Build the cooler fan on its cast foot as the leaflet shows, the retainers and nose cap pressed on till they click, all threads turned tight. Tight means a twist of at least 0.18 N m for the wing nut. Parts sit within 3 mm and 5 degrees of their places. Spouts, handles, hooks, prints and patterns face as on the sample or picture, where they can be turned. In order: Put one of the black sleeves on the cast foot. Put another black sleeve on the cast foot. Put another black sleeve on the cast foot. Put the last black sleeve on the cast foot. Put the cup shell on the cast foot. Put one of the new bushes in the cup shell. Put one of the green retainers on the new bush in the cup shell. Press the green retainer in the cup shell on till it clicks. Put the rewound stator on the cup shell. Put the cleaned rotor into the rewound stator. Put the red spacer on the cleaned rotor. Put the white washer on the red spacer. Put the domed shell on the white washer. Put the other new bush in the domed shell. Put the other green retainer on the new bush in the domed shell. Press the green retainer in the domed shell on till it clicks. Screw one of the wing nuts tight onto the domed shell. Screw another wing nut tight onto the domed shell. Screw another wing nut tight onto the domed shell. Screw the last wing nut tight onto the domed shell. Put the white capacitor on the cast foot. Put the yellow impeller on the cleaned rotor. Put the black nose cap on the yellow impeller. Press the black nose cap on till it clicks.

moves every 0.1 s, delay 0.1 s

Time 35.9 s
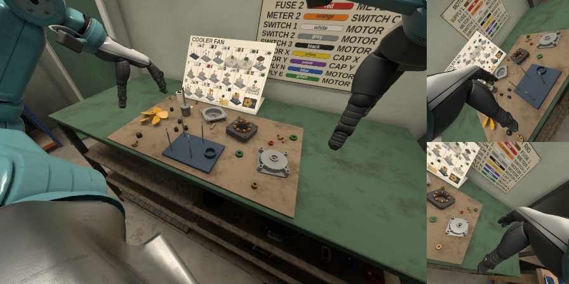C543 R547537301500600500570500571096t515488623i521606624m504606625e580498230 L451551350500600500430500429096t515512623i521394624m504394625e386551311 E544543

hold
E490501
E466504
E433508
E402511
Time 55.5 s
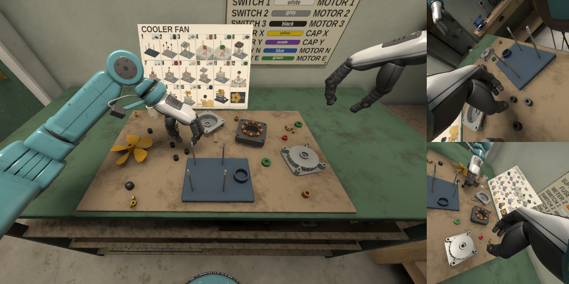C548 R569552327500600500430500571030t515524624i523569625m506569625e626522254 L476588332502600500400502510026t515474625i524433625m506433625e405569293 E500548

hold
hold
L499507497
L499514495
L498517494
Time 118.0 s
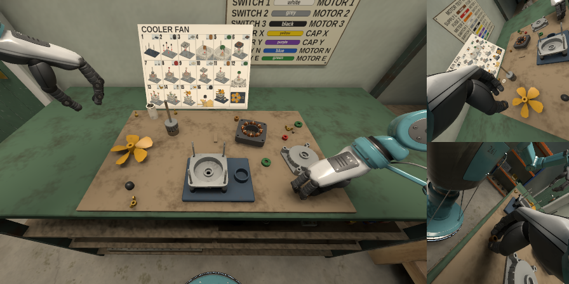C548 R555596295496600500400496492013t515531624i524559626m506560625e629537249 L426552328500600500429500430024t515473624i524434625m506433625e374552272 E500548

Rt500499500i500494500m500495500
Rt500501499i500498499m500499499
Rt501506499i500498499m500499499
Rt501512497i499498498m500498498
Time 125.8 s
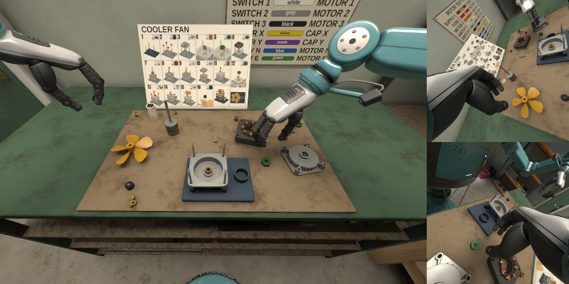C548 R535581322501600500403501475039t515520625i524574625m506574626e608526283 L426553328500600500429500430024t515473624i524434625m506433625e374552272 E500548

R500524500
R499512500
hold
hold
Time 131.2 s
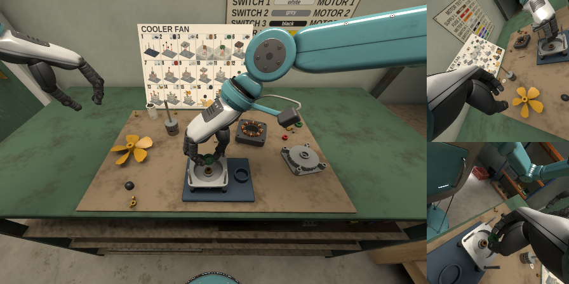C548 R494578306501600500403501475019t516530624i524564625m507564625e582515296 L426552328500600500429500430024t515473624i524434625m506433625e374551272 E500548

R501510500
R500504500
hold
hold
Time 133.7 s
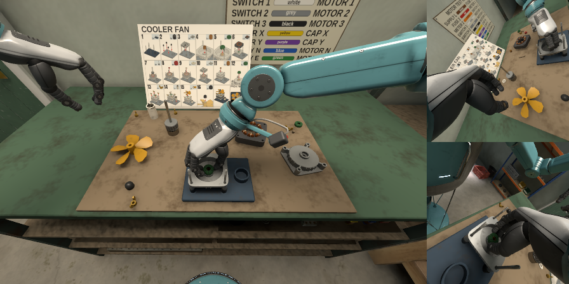C548 R493586306501600500403501475025t516527625i524567625m507567626e582518297 L426552328500600500429500430024t515473624i524434625m506433625e374552272 E500548

R501493500
R501491500500500501500
R500492500
R500496500
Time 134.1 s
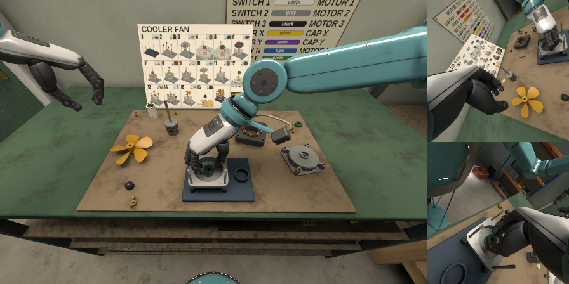C548 R494583306500600500403500475025t516527625i524567625m507567626e583518296 L426552328500600500429500430024t515473624i524434625m506433625e374552272 E500548

hold
Rt500499500
Rt500506500i500495500m500494500
Ri500490500
Ri500495500m500494500
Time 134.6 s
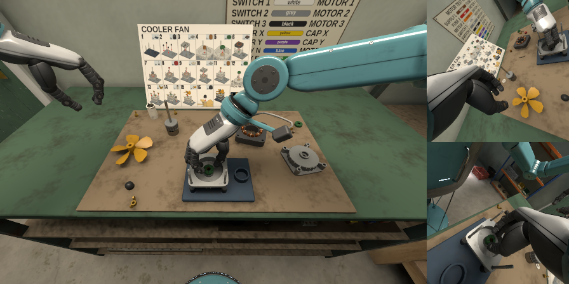C548 R494583306500600500403500475017t516531625i524563626m507563626e583517296 L426552328500600500429500430024t515473624i524434625m506433625e374552272 E500548

Rt499505500i499494500m500494500
Rt500504499i499498499m499497499
Rt501517494i498490497m499491496
Rt500502499i500499499m500498499
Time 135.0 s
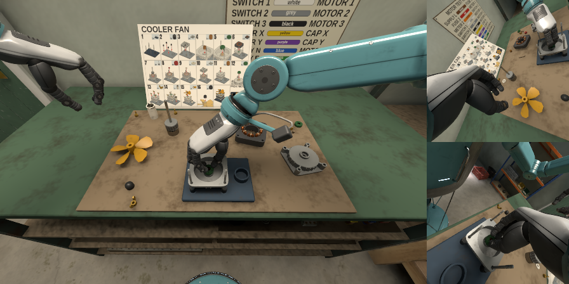C548 R494583306500600500403500475003t516539623i523556624m506557624e583517296 L426552328500600500429500430024t515473624i524434625m506433625e374552272 E500548

Rt501512496i499494499m500493498
Rt502519491i498491496m499491495
Rt503522489i498489495m499489494
R500502500t499491503i501504501m500505502
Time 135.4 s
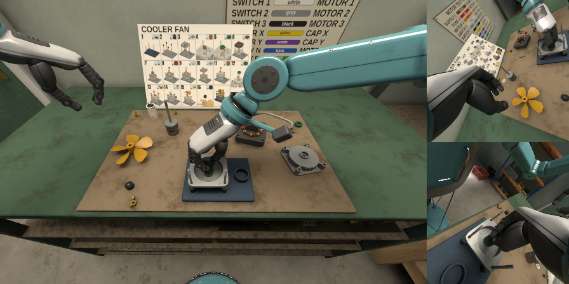C548 R494583306500600500403500475000t516547620i523553624m506551622e583517296 L426552328500600500429500430024t515473624i524434625m506433625e374552272 E500548

R500506500m501506503
R500509500i501504502m500506503
R500509500
R501512500t500496502
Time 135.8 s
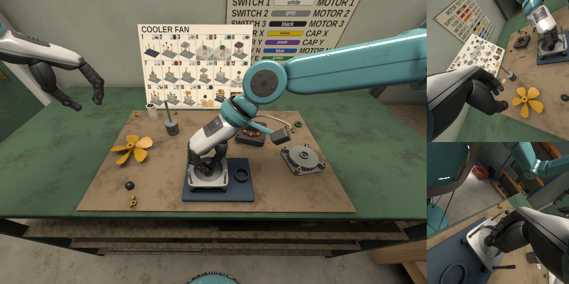C548 R493584307499600500403500475001t515540623i523555625m506556624e583518297 L426552328500600500429500430024t515473624i524434625m506433625e374552272 E500548

R501516500t500496502e499504502
R501517500t500495502e498503502
Ri501504501m501501501
Rt500494502i501505502
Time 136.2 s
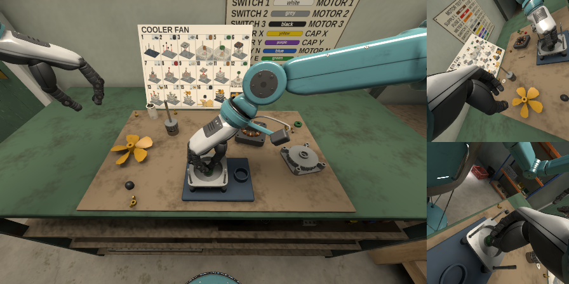C548 R493584307499600501403500475001t515540623i523554625m506557625e582518297 L426552328500600500429500430024t515473624i524434625m506433625e374552272 E500548

Rt500493502m501502501
Ri501506502
Rt499492502
Ri501507502
Rt499491503i501508502
R502513500m500503501
R502508500t499490503i501509502
R501505500t499489503
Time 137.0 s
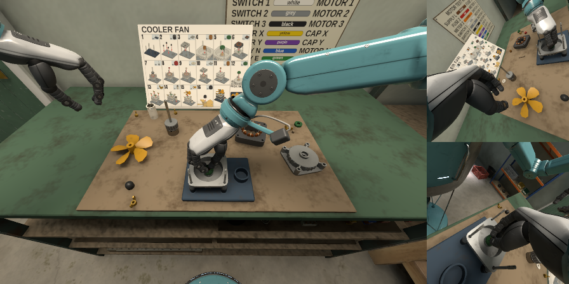C548 R493584307500600500403500475002t515540624i523557625m507558625e582517297 L426552328500600500429500430024t515473624i524434625m506433625e374552272 E500548

R501502500t499486502i501510502m499504501
R501499500t499479502i501514501m499508501
R502498500t500482500i500504499m500506499
Rt500498499i499499499
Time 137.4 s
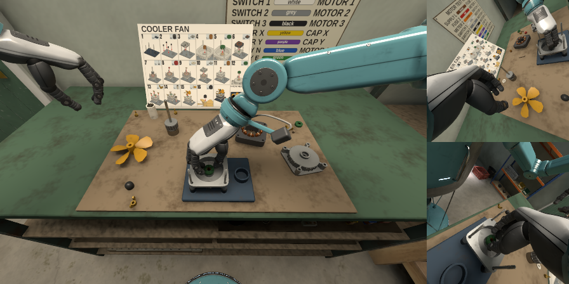C548 R494583306500600500403500475030t515522626i524569626m506564626e583517296 L426552328500600500429500430024t515473624i524434625m506433625e374551272 E500548

R500499500t501506498i499496499m500500499
Rt500508499
hold
Ri500499500
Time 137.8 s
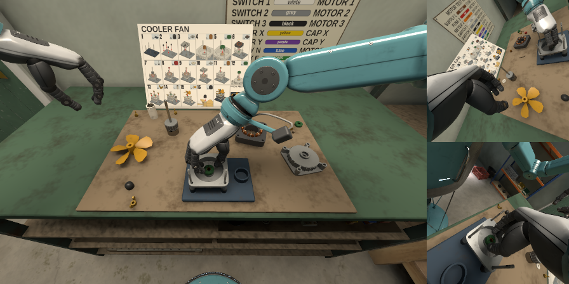C548 R494583306500600500403500475022t515528624i523565625m506564625e583517296 L426552328500600500429500430024t515473624i524434625m506433625e374551272 E500548

R500496500t500501500
R500487500
R500474501e502487494
R501461502e501482492
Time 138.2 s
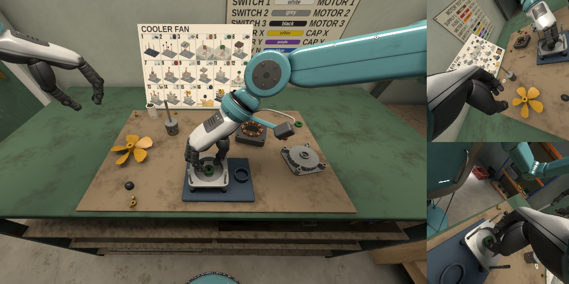C548 R494578306500600500403500475020t515529624i523564625m506564625e583515295 L426552328500600500429500430024t515473624i524434625m506433625e374551272 E500548

R507458509500503500500t500494500i500506500m500506500
R517463520500508500500t500489500i500511500m500511500
R526480531500512501500t500484500i500516500m500516500
R532501537500514501500t500482500i500517500m500517501e520505492
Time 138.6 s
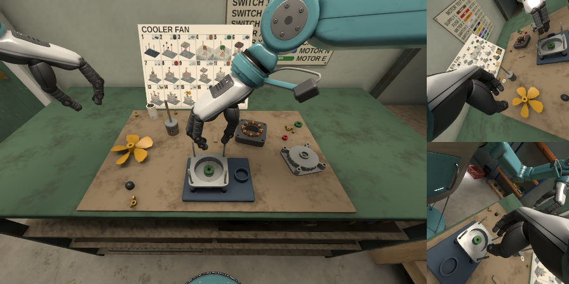C548 R500563314499600500401499484041t515519625i524575626m506575625e588511291 L426552328500600500429500430024t515473624i524434625m506433625e374552272 E500548

R534518539500515500500t500482500i500518500m500518500e520511494
R533524540500515500500t500482500i500518500m500518500e516514497
R533525540500515500500t500482499i500516500m500518500e514515498
R533525539500515500500t500485498i500510499m500514500e512513498
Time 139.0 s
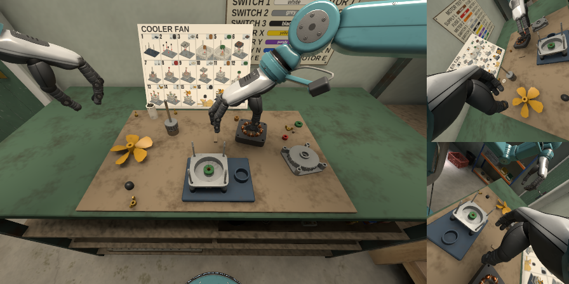C548 R514571330499600500400499506087t515496625i524599626m506598626e595516289 L426552328500600500429500430024t515473624i524434625m506433625e374551272 E500548

R532524537501514500500i500507498
R530523535501513500500
R524519529500511500500
R517513521500508500500m500501500
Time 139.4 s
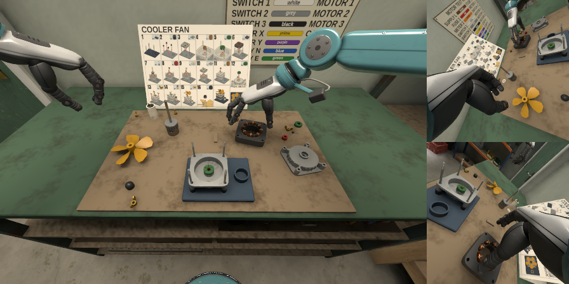C548 R526581344498600500403498524096t515488623i523601626m506606625e598522290 L426553328500600500429500430024t515473624i524434625m506433625e374552272 E500548

R510507511
R504503505501502500500
R501501501
hold
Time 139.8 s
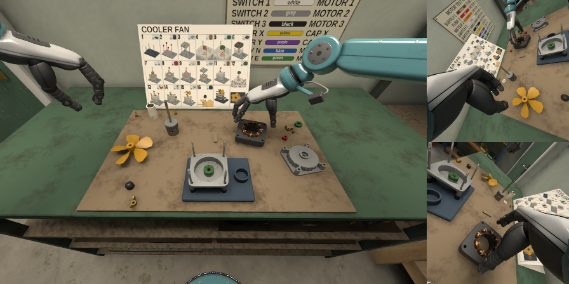C548 R529583348498600501404498528096t515488623i523601626m506606626e599524290 L426553328500600500429500430024t515473624i524434625m506433625e374552272 E500548

hold
hold
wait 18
R500505500
R499510499
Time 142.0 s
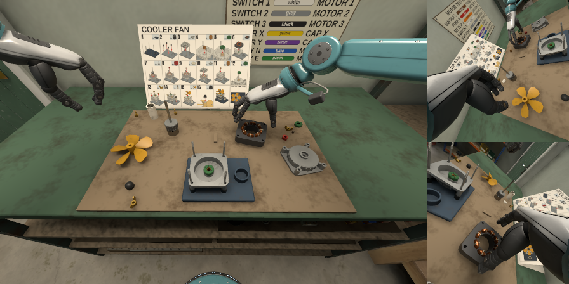C548 R529584348498600501404498528096t515488623i523601626m506606626e599524290 L426553328500600500429500430024t515473624i524434625m506433625e374552272 E500548

R499513499499500500500
R500512500e498502502
R500512501
R500512500
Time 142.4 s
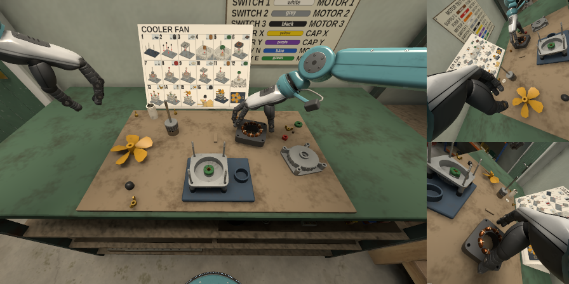C548 R528589347498600500404498528096t515488623i523601626m506606626e599526291 L426552328500600500429500430024t515473624i524434625m506433625e374552272 E500548

R500512500
R500511500
R500507500i501505499
Ri501505498
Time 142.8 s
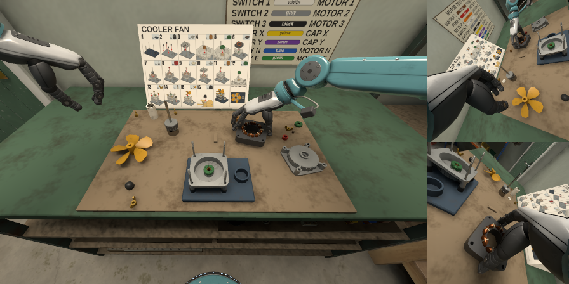C548 R528593347498600500404498528096t515488623i524603625m506606626e598528291 L426552328500600500429500430024t515473624i524434625m506433625e374552272 E500548

hold
Rt500503501i500495501m500497500
Rt500505502i500490502m500495500
hold
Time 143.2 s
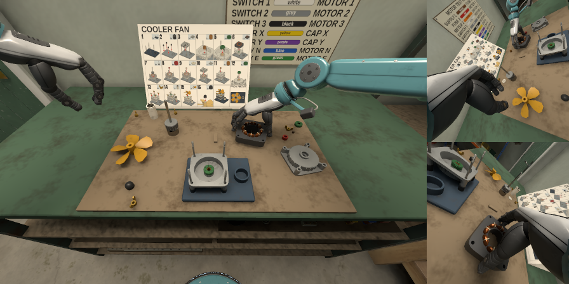C548 R528593347498600500404498528096t515489623i524601625m506604625e599528291 L426552328500600500429500430024t515473624i524434625m506433625e374552272 E500548

Rt500499500i500499501m500496500
Rm500496500
Rm500495500
Rt500501500i499499500m501500500
